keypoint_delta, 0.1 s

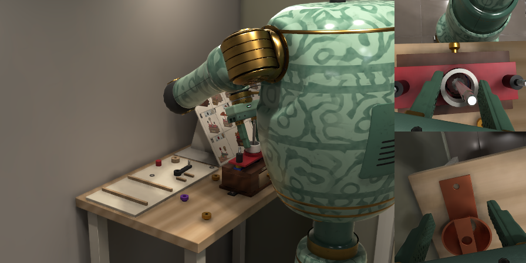R 429 630 1876, 0 100 0, -59 0 -81, 68. L 167 569 1571, 27 91 -33, -78 0 -63, 44. Base. Camera 697, 0 32 95, 100 0 0

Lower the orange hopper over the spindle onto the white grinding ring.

L500504499508501507492501495 B500500500
